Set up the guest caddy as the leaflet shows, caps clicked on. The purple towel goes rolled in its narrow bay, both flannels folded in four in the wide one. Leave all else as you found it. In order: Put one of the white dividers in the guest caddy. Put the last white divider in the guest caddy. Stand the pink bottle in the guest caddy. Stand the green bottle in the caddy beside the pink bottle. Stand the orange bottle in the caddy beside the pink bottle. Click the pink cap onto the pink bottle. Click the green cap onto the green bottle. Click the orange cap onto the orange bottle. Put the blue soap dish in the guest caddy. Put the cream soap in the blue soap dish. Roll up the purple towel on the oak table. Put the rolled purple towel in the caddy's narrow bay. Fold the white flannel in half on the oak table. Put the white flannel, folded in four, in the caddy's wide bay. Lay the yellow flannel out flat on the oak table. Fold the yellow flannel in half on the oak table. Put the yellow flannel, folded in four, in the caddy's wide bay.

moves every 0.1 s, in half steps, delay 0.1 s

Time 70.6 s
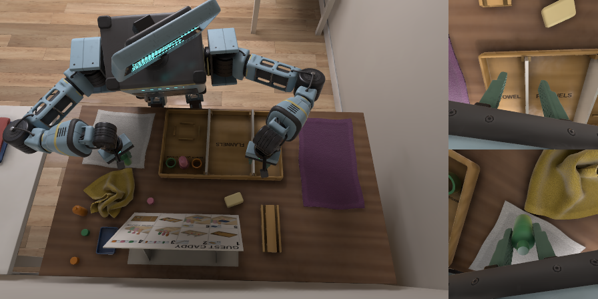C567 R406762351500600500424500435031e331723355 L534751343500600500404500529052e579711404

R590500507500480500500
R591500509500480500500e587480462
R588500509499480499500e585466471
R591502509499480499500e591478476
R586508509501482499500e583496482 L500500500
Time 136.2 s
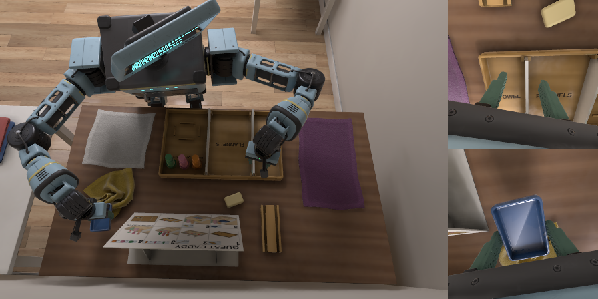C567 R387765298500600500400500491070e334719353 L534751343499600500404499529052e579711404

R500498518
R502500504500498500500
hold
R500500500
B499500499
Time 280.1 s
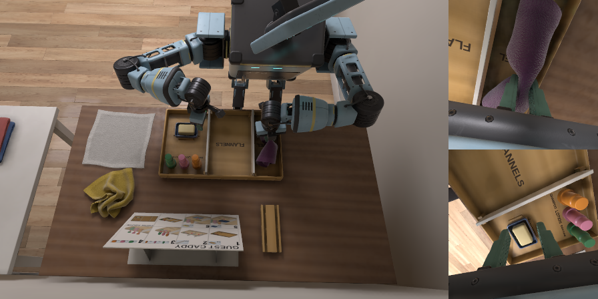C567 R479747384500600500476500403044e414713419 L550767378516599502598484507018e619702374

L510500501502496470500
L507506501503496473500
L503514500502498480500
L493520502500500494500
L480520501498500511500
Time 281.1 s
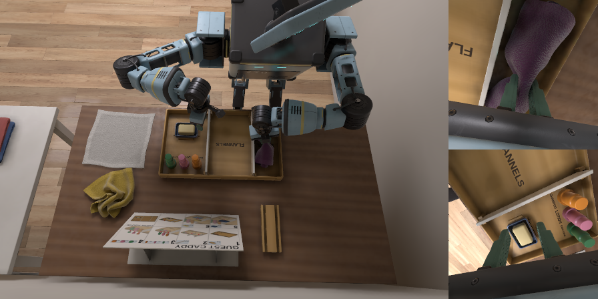C567 R479747384500600500476500403044e414713419 L546774378517599502598483509018e612704373

L493520499498502530500
L500520500496502529500
L503520500497500527500
L503514500500500521500
L504508498498500514500
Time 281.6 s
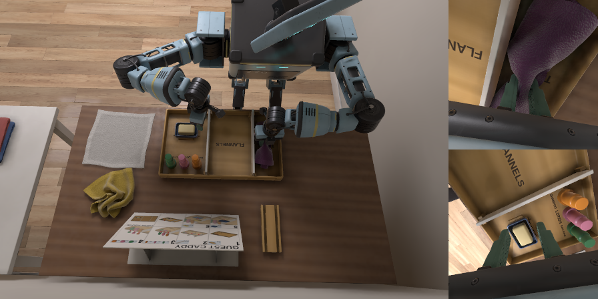C567 R480747384500600500476500403044e414713419 L545779378489599499599511507018e627712373

L503506500
hold
hold
L501502499500500500534
L501502499501500499500
L503500500501500496500
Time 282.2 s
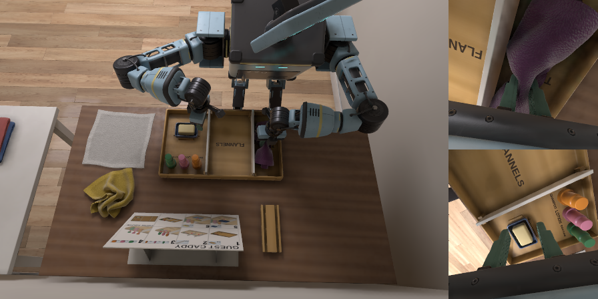C567 R479747384500600500476500403044e414713419 L545780378487599499599513507028e629713374

L504498501
L504496498500500497500
L504496498
hold
hold
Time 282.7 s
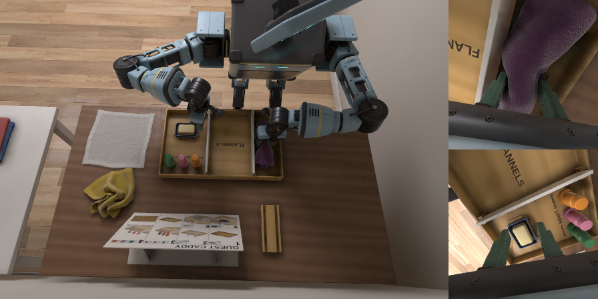C567 R479747384500600500476500403044e414713419 L546780378489599499599511507052e629712374

hold
L501494501
L501484501
L503474500
L503464500
L503458500e504470504
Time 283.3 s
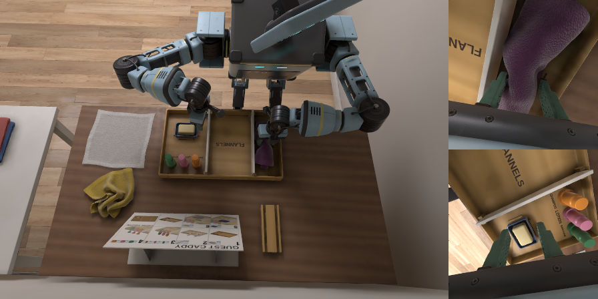C567 R479747384500600500476500403044e414713419 L547775378489599499599511507052e630709374

L503456500
L503456500
L506456500500498500500
L517456496501494499500
L529458494501492499500
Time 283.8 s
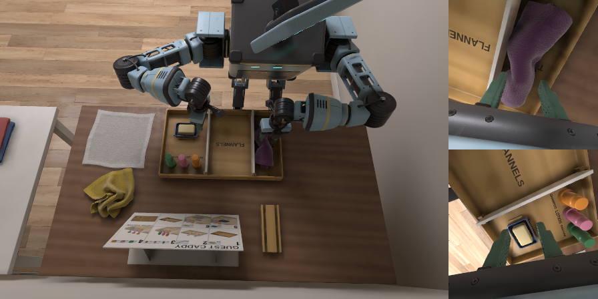C567 R479747384500600500476500403044e414713419 L548763377490599499599510509052e632702376

L545460489501488499500
L554462487501486499500e551474521
L557466487500484497500e550476522
L554466487500484497500
L554466487501484499500
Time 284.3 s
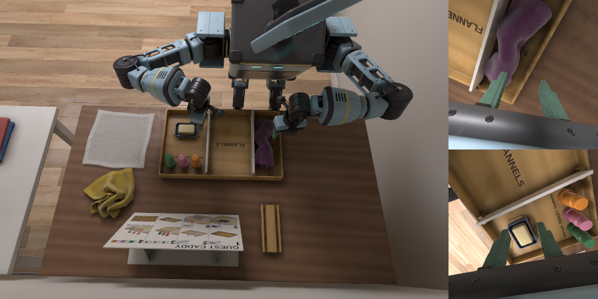C567 R479747384500600500476500403044e414713419 L560753375491600498598509520052e642698380

L552468487501486499500
L538476491500490497500
L522486496500494497500
L510494498501496499500
hold
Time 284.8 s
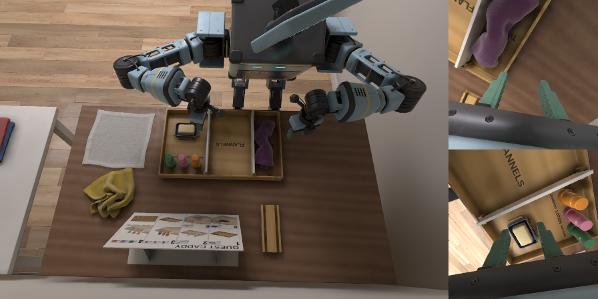C567 R479747384500600500476500403044e414713419 L572746372493600497595507531052e652695385

hold
hold
R509500502500504500522 L499502499500502500516
R517502505500510500500 L497504495
R532504507500518500500 L492506491499504501500
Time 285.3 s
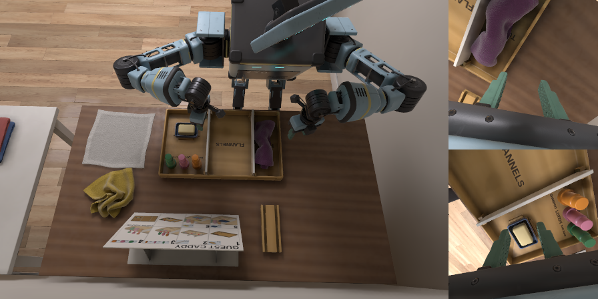C567 R481747384500600500474500404053e415713418 L572746371493600498595507531060e652696385

R546506509500526500500 L489508488499506501500
R553506512500530500500 L488508487500508503500
R556506512500530500500 L488508487500508503500
R556508512501530501500 L488508487499508501500
R553508512500530500500 L486508485499508501500e493498496
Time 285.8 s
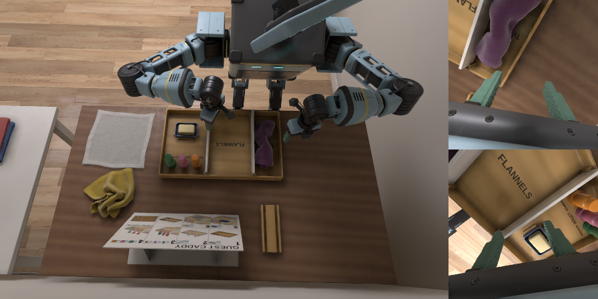C567 R494749387500600500450500413066e423711406 L569748368491600498596509525068e649698383

R556506512500532500500 L486508485499508504500e493502496
R556506512500532500500 L485506487499508504500
R554506511500530500500e543486461 L488508487500508503500
R554506511500530500500e544486462 L486508485500508503500
R556506512500532500500e550486462 L486508485499508501500
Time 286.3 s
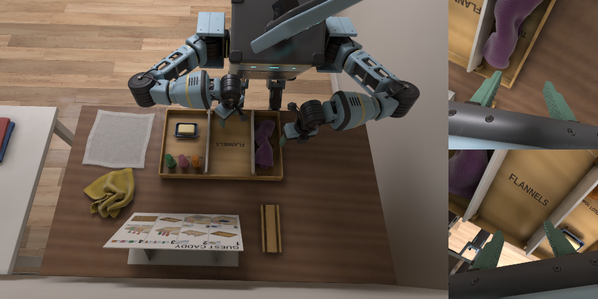C567 R508750390500600500429500430066e433709396 L566750364489599498598511518068e647699382

R554508511500532500500e553488464 L486510485497506503500
R552512511500530500500e549490469 L485514487499506504500
R549514511499530499500e546492472 L484514488500508503500
R547516510499530499500e545496473 L481516491500508503500
R543518509500530500500 L478520491499506504500
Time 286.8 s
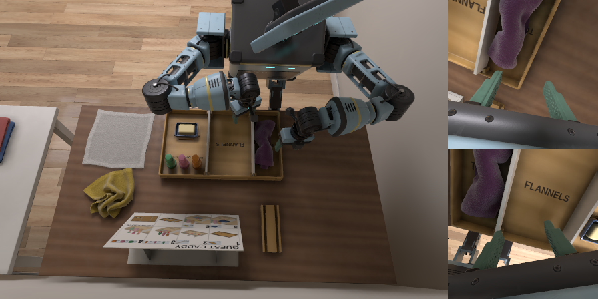C567 R524754393500600499410499457066e450706385 L561754360486599499598514510068e643702379

R542522507500532500500 L478522491499506504500
R542524507500532500500 L478524491499506504500
R542524507500530500500 L475526492499506504500
R542524507499530499500 L477526490500506503500
R542524507499530499500 L478524491500506503500
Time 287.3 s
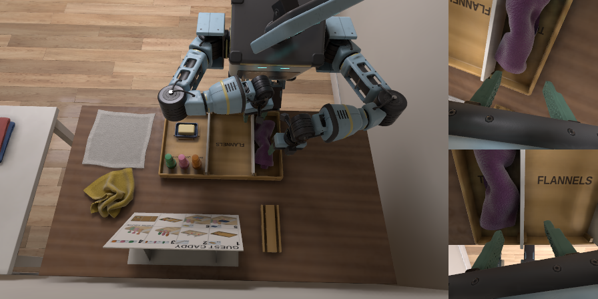C567 R535759395499600500402499482066e460706381 L555759358482598499598518505068e640706377

R542524507500530500500 L477524493500506506500
R539522508500530500500 L477524493500506506500e486508495
R537522506499526499500 L480522493499506504500e486508495
R527516505500520497500 L484516494
R516510503501512499500 L491510498499502501500
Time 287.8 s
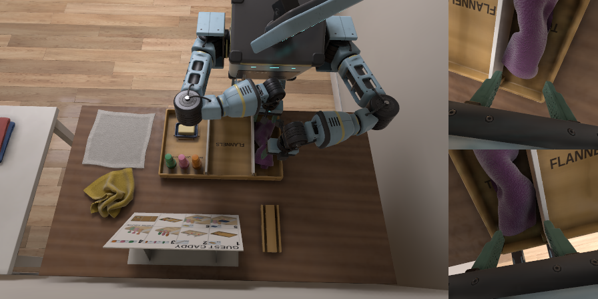C567 R547766398500600500401500512066e474709377 L548767356478598501598522498068e635711375

R509504502500506500500 L496502499
L499502499500502500500
L500500500
hold
R499500499 L500500500500500500506
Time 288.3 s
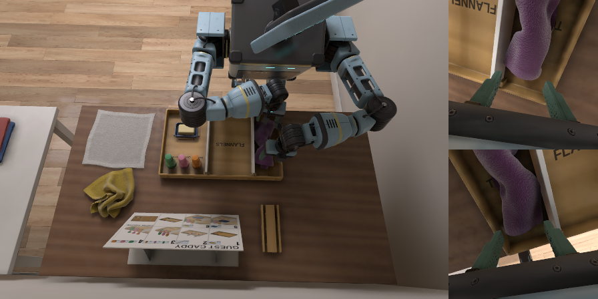C567 R549767398500600500401500517066e475709377 L548767356478598500597522497068e635711375

R501504499 L499504501
R504510496500498497500 L497510503
R507518493500496494500 L496518504
R508524491498496493500 L496526504
R507528493500496494500 L496530504
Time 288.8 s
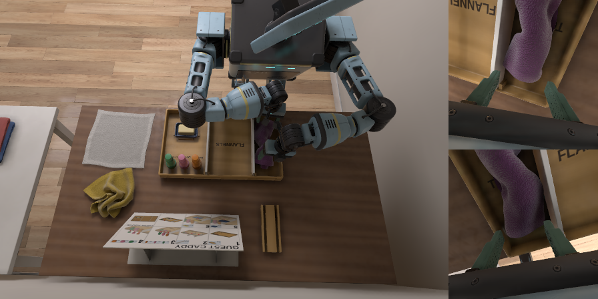C567 R550770397503600500401503515066e474712377 L547770356478597501597522497074e634713375

R505528494 L496530504
R503526497500498497500 L496530502
R500526500499500499494 L499530501500500500488
R499526499 L500530500
R500524497500500500500 L500528500500500494500
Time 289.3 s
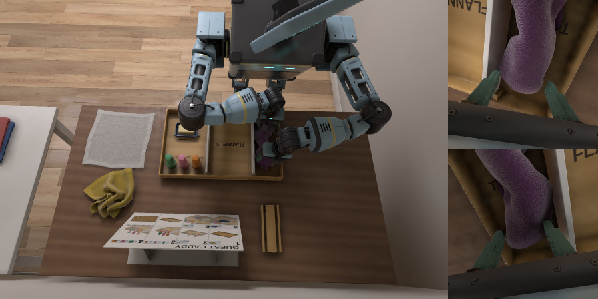C567 R551777396505600499401505513060e474717377 L546778357478597501597522497070e633717374

R499522499 L500520500499500486500
R497518500 L500512500500500482500e466484494
R497510500 L500506500500500484500
R500506500 L500504500499500489500
R500504500
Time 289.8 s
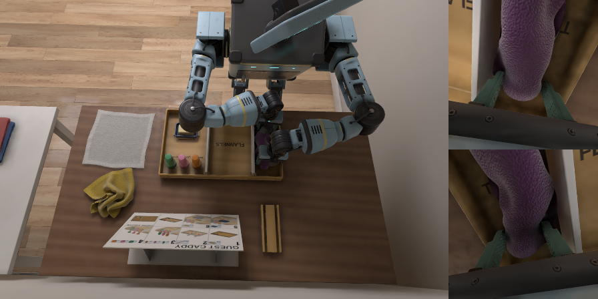C567 R550782395505600499401505513060e474720377 L546783357490599501599510497062e626716373

hold
hold
hold
R500502500500500500490 L500500500500500500490
R499502499500500500490 L500500500500500500490
R497502500500500500490 L500502500500500500490
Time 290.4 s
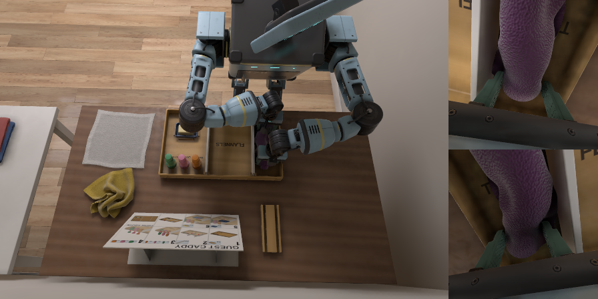C567 R550782395505600499401505513052e474720377 L546783357491600500600509497055e626716373

R500500500500500500497 L500502500500500500495
R500500500
hold
R500500500500500500490 L500500500500500500490
hold
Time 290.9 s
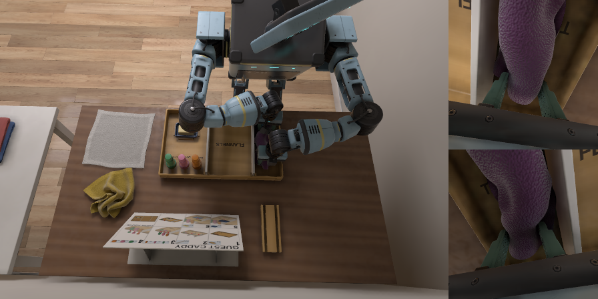C567 R550782395505600499401505513041e473720377 L546783357491600500600509497041e626716373

R499502499500500500497 L503500500500500500497
hold
hold
R500500500500500500490 L500500500500500500490
R500500500500500500490
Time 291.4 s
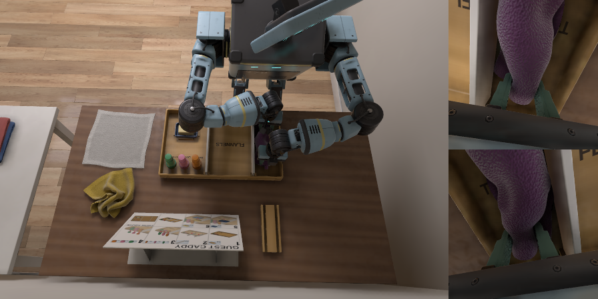C567 R550782395505600499401505513028e473720377 L546783357491600500600509497027e626716373

R499502499499500499495 L500500500500500500497
hold
R500502500500500500500
hold
hold
R499502499500500500490 L500502500500500500490
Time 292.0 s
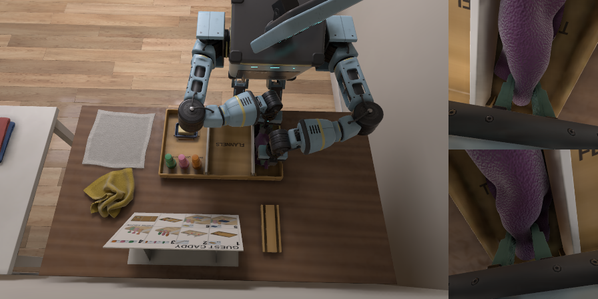C567 R550782395505600499401505513025e473720377 L546783357491600500600509497026e626716373

L500502500500500500490
L500502500500500500490
L501500499500500500490
R499502499500500500490 L501500499500500500491
R499502499500500500490
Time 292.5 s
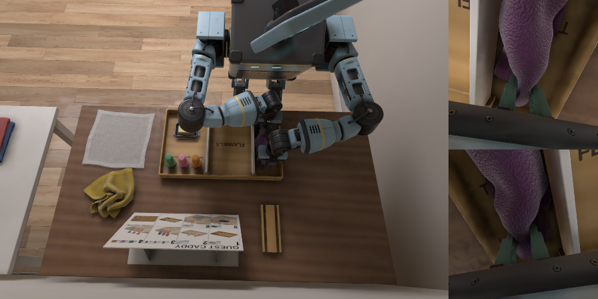C567 R550782395505600499401505513019e473720377 L546783357491600500600509497019e626716373

R499502499500500500491 L500502500
R497502500
hold
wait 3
R499498501500498500500 L501496499500500497500
R500492503 L503490497501500496500
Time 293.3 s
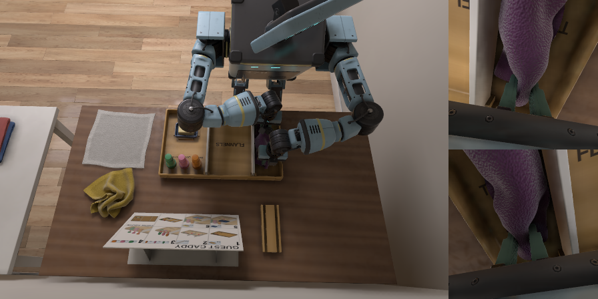C567 R549782395506600499401506513019e472720377 L547783357491600500600509497019e626716373

R500482506500496500500 L502480494501500493500
R502474507501494499500e500478500 L502472494499500492500
R503470508500492497500 L504468496498500490500
R503468508500492497500 L505468494499500489500
R505468507500494494500 L507468493501500487500
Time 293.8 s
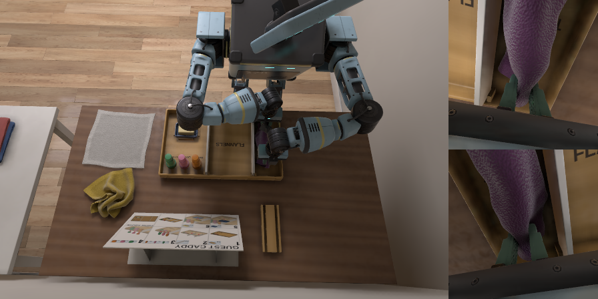C567 R549777397507600499401507509018e472716377 L548777356498600500600502497018e624712373

R506468505501494493500 L505466494500500484500
R505468507501494493500 L505466494499500486500
R503470505498494493500 L507470495499500486500
R503478503500496494500 L505478497501500490500e485478502
R503488503501496496500 L503486497500500494500
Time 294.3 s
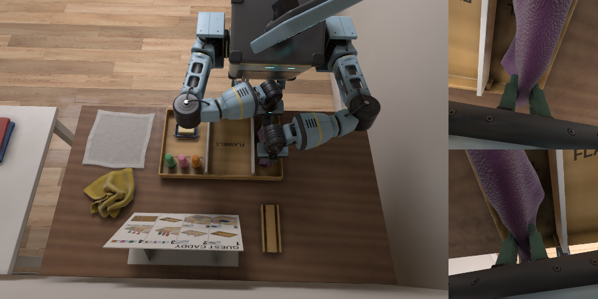C567 R551768398513599499401513503018e470712378 L549768354512599500599488497018e617705373

L501492496
R500498503
R500500503
R500500503500500500500
hold
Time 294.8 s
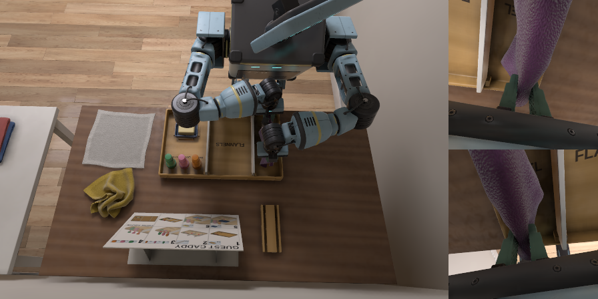C567 R551766398514599499401514503018e469712378 L550766354514599500599486498018e617704373

hold
R503502505504500498500 L504502498497500497500
R507502507508500497500 L507502498493500496500
R512502508512500495500 L510502498487500497500
R515502510515500495500 L514502496484500497500
R512504511514498496500 L511502496487500497500
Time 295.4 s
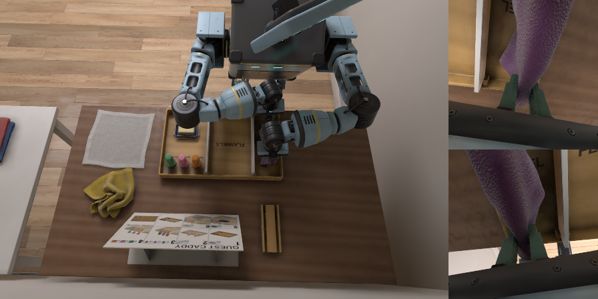C567 R553766399516599506401516504018e469714378 L551767354516598493599484498018e618702374

R509502508508498497500 L508502497491500498500
R505502507505500497500
L501500496497500500500
hold
hold
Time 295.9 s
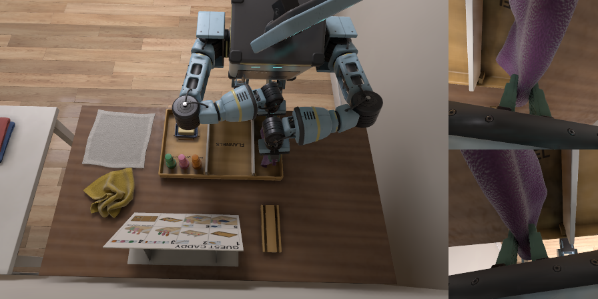C567 R554767400518598511402517505018e469716378 L553767354517598488598483499018e619702374

R496504504503498503500 L498506496497500503500
R493508505502498507500 L496510496499500507500
R490516505502498513500 L490516496499502513500
R485522505501498517500 L486520495500502518500
R480524504501498520500 L483524495500502521500
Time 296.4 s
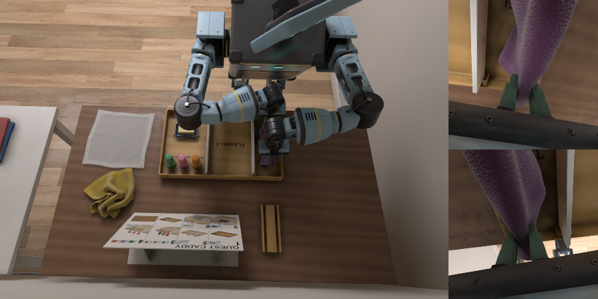C567 R552769400511599512401510504018e471716377 L551769354510599488599489498018e620703374

R480524504501496523500 L481526497499502523500
R480526504500496524500 L481526497500502524500
R482526503500498524500 L484526497502502525500
R485526502500498524500 L486526495501502523500e530526502
R485528502499498523500 L487526497501502520500e524522503
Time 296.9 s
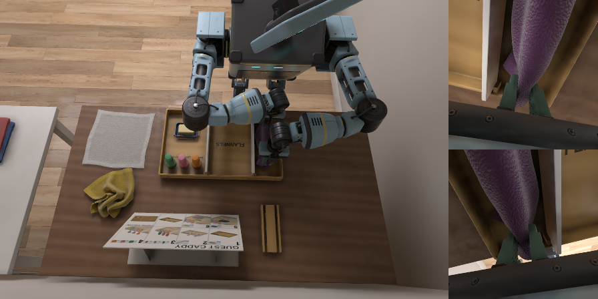C567 R547776400490599511401490502018e477715376 L546776354489599490599510496018e627711373

R487526502498498517500 L489526498503502518500
R490524502498498514500 L493526499502502515500
R493520502498498511500 L496520499501500511500
R497514503499500507500 L497512497500500506500
L498506496500500503500
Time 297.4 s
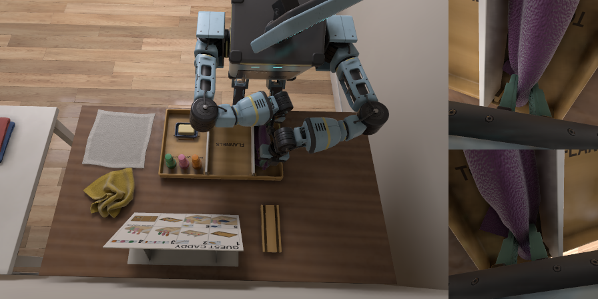C567 R545782400477597509403477501018e484716376 L544782355477597492597523495018e632718374

hold
R499504501 L500502497
hold
R499504501500500503516 L500502497499500501516
R500502503
R501502501501500501521 L503500497499500501526
R503500500 L504498498
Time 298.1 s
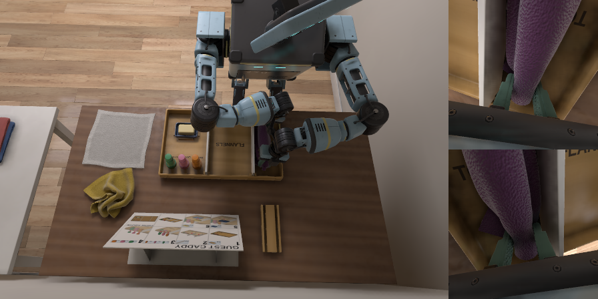C567 R545782401476597509403476500041e485717376 L544782354476597492597524495041e632718374

R503498500
R503496500 L501498501
R503496500 L503496503
L503498500
hold
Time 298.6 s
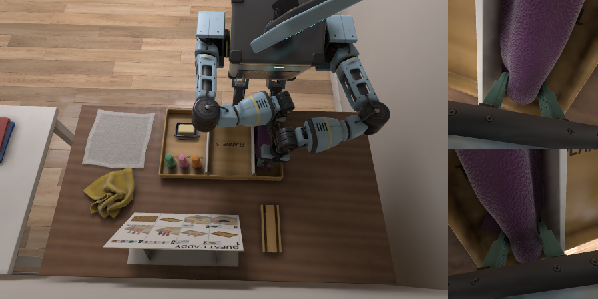C567 R546781401476597509403476500046e485716376 L544781354476597492597524495047e633718374

hold
hold
R503494500499500499504 L500494500501500499504
R504486501 L503486500504500498500
R504476501497500497500e501476501 L506474500504500498500
R507466501494500498500 L508464499504500496500
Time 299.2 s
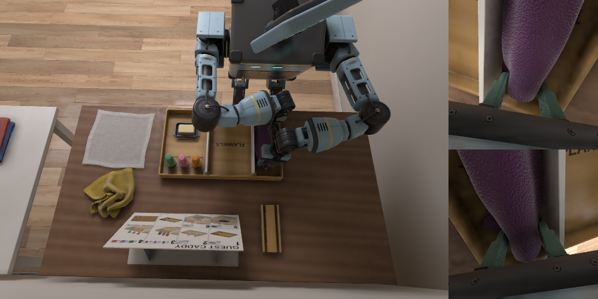C567 R546780401477597508403477501050e486715376 L545780354476597493597524495047e633717374

R510460501493500496500 L508458499507500495500
R510460504494500495500 L510458498507500495500
R509460502494500495500 L508460497507500495500
R507464501494500495500 L507462498505500494500
R506472500 L506472500504500496500
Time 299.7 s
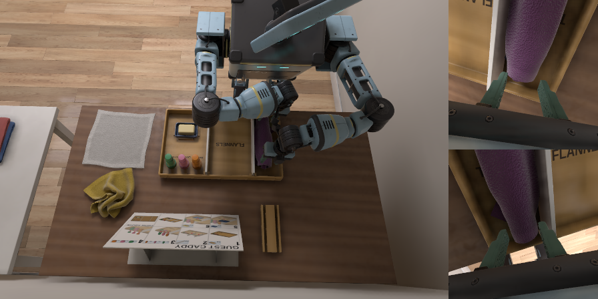C567 R549768401481598502402481502050e486706376 L547768353481598499598519497051e633711375

R504482501499502499500 L503482500503500497500e499482501
R503492500 L501492499
hold
hold
hold
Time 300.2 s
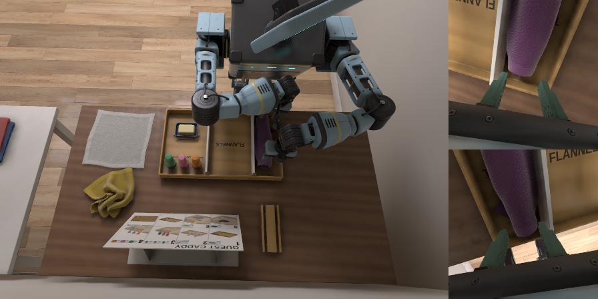C567 R549765401483598501402483503050e486705377 L548765353483599500598517497051e632708375

hold
R500506500500498500514 L500506503501500501520
R499512501 L499512504
R496518502 L498520506
R494526500 L494526510
R493530499 L494530513499500501500
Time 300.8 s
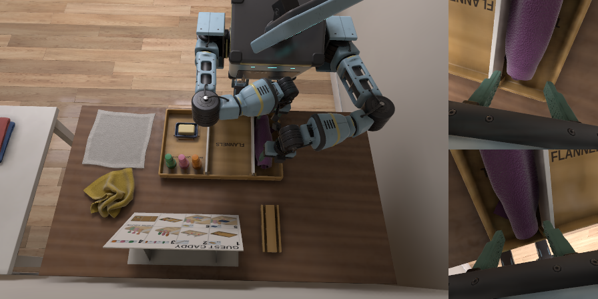C567 R549768401483598501402483502064e486706376 L548768354482598501598518497071e632710374

R493532499 L494532513
R496532502499500499500 L496532507
R497528500498500496500 L496528504
R497526500 L497526503501500499497
R499526501500500494482 L497526503501500496476
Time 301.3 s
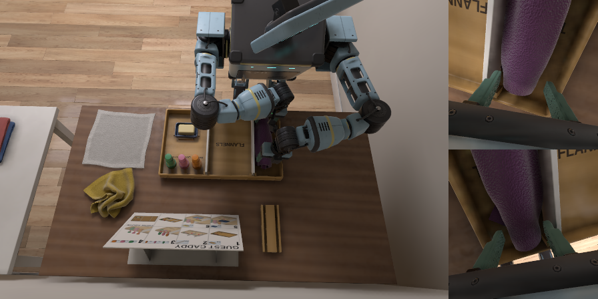C567 R547777401484599500401484502064e484712376 L546777357482598501598518497068e631715374

R500522500501500487500 L499522501499500489500
R500516500500500482500 L500514500499500480500
R501510501500500479500e459510504 L500508500498500475500e453480493
R501504501500500479500 L501506501498500475500e453478496
R501502501499500483500 L501504501499500480500
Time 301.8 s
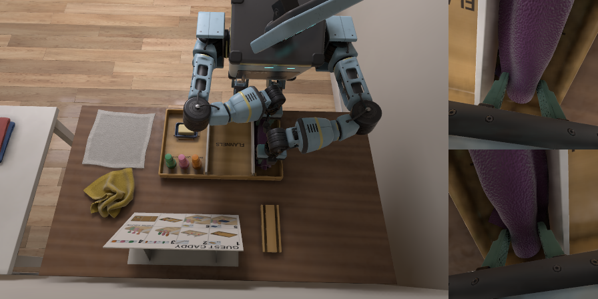C567 R548781401500600500400500502046e475716376 L546781357500600500600500497047e621713372

R503502500499500489500 L501502501499500489500
hold
hold
hold
L500500500501500499497
L500500500501500499509
